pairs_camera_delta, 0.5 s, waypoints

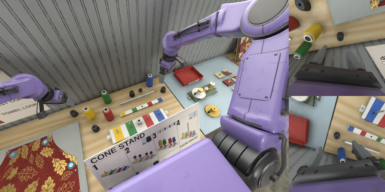R 127 -119 695, 0 59 81, -57 66 -48, 94. L -401 40 596, 0 36 93, -100 0 0, 62. Base. Head -25 54. Camera 636, 0 -59 -81

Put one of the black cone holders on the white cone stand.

R: position x=+0 y=+0 z=+1 rotation rx=-0.2 ry=+0.1 rz=+0.1 | L: position x=-12 y=+29 z=+53 rotation rx=+0.0 ry=+2.9 rz=+4.0 grip=-1
